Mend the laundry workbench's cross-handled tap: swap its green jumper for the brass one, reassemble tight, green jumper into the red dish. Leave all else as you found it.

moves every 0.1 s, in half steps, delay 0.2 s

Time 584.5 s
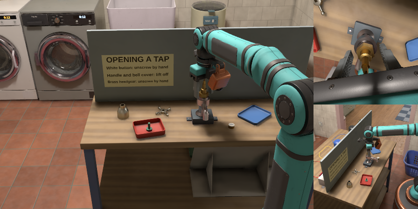C531 R544671547500600500587500550058

R501496498500472500500
R501498498500438500500
R499498497500404500500
R500498497500378500500
R500498497500364500500
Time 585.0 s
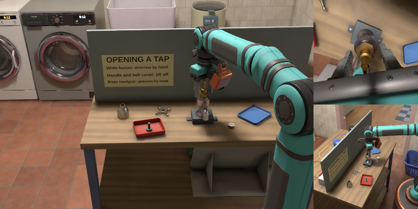C531 R545671547500600500578500562058

R501498497502360499500
R501498497502358499500
R500498498502358500500
R500498498500358500500
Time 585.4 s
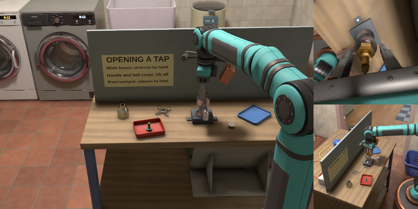C531 R544671547500600500515500599058

R501498498500358500500
R501498498500358500500
R501496498500358500500
R502496499500358500500
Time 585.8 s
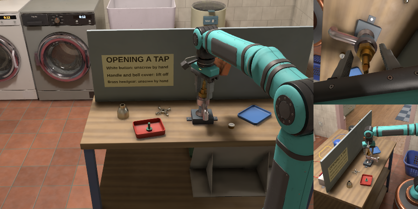C531 R544671547500600500437500578058

R499498498500358500500
R499498498501358502500
R500498498500360502500
R500498498500360502500
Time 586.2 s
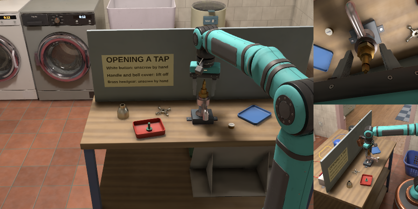C531 R544671547501600500400501505058

R501498498500358500500
R501498498500358500500
R501498499500358500500
R502498499500358500500
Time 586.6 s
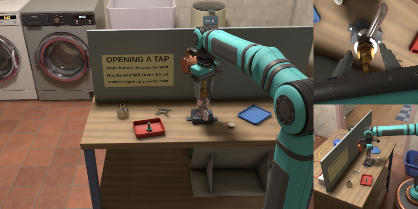C531 R544671547500600500428500430058

R501498497500358500500
R500498498500358500500
R500496498500360500500
R500498498500364500500
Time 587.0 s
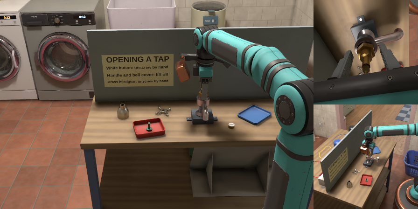C531 R544671547500600500504500400058

R501498498500386500500
R501498498500416500500
R500498497500452500500
R499498498500478500500
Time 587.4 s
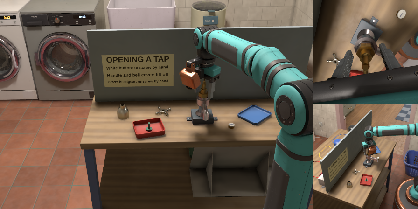C531 R544671547500600500568500426058

hold
R502496499500498500467
hold
R501498497
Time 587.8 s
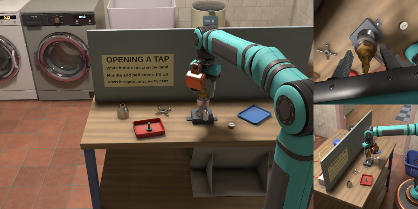C531 R544671547500600500586500449058

R501498497
R501498497500502500500
R501498497500512500500
R501498497500528500490
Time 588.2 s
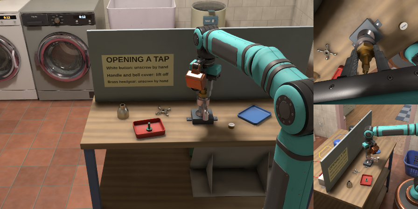C531 R544671547500600500586500449033

R501498497500562500500
R501498497500598500500
R500498497500624500500
R500498497500636500500
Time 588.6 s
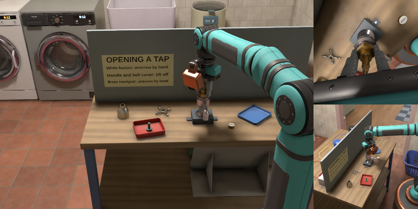C531 R544671547500600500578500437033

R501498498500640500500
R501498498500640500500
R500498498500642500500
R500498498500642500500
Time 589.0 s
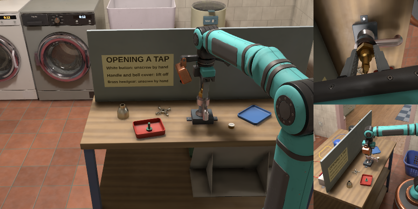C531 R545671547500600500513500401033

R499498498500642500500
R500498500500642500500
R500498500500642500500
R500498500500642500500
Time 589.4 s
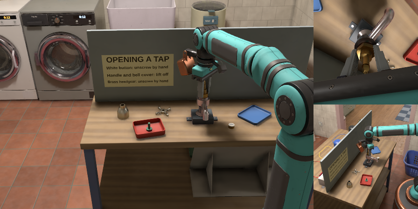C531 R544671546500600500436500423033

R500498500500642500500
R500498500500642500500
R500498500500642500500
R500498500500642500500
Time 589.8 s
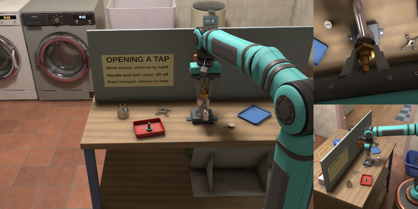C531 R544671546500600500400500496033

R502498499500642500500
R502498499500642500500
R501498499500642500500
R503498499500642500500
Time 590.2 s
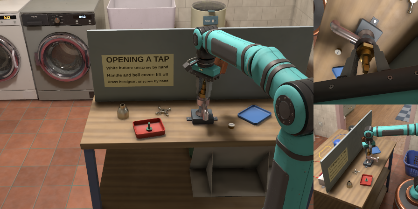C531 R544671546500600500430500571033

R503498499500642500500
R502498498500642500500
R502498498500640500500
R502498499500636500500
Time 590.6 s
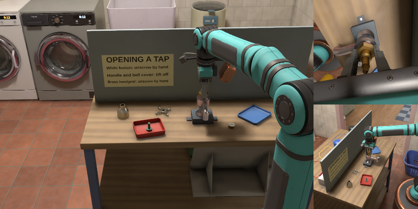C531 R544671547500600500516500599033

R502498499500614500500
R502498499500584500500
R501498499500550500500
hold
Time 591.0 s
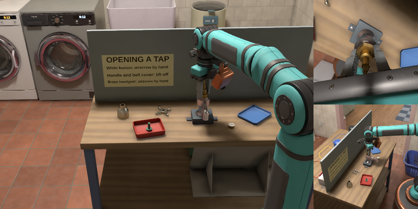C531 R544671547500600500578500562033

hold
hold
hold
R501498498500502500525
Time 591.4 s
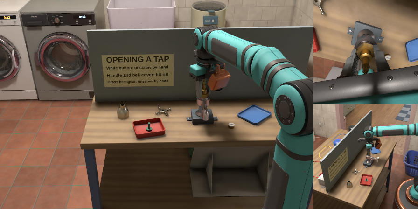C531 R544671547500600500587500550033

hold
hold
hold
R501498498500494500500
R501498498500480500500
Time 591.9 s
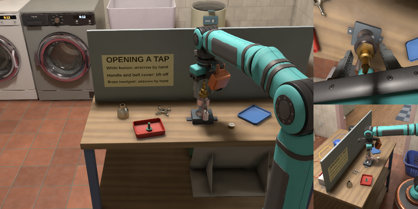C531 R544671547500600500587500549058

R501498498500456500500
R499498497500422500500
R500498497500392500500
R500498497500374500500
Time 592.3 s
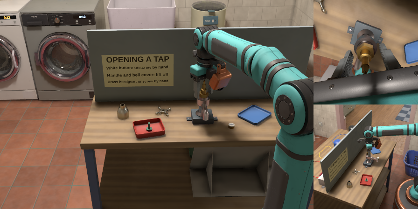C531 R544671547500600500582500558058

R500498497502380499500
R501498497502404499500
R501498498502436499500
hold
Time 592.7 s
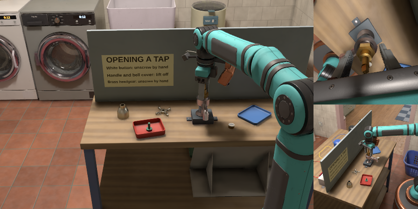C531 R544671547500600499529500596058

R500498498500486500500
hold
R500496498500500502467
hold
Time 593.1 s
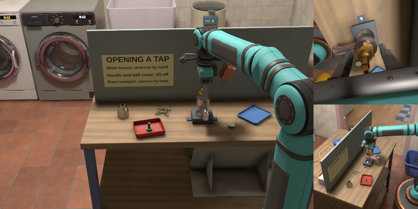C531 R544671547500600500502500600058

hold
R500498498500500500500
hold
hold
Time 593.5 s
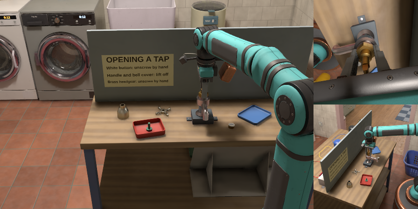C531 R544671546500600500501500600033

R500498498500510500500
R500498498500520500500
R500498498500526500500
R500498498500498500500
hold
R500498498500490500500
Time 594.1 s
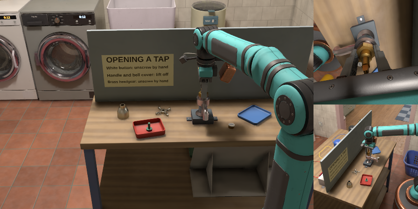C531 R544671546500600500507500600034

hold
hold
R500498498500500500525
hold
hold
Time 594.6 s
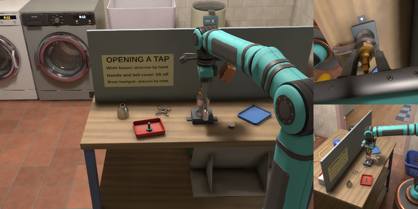C531 R544671546500600500502500600033

hold
R502496498
R502484498
R502468498
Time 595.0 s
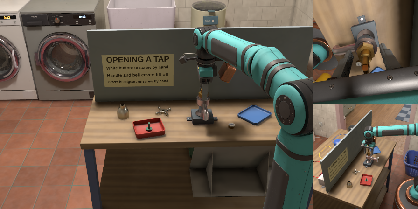C531 R544671546500600500502500600058

R500444498
R500426498
R500416498
R500418498500500500516
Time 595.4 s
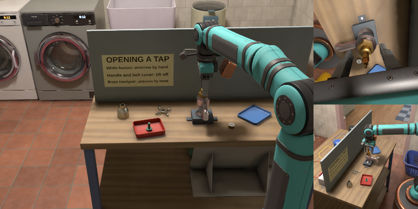C531 R544665547500600500502500600058

R484436498500494500500
R464462501500488500500
R432492505500480500500
R404516507500474500500
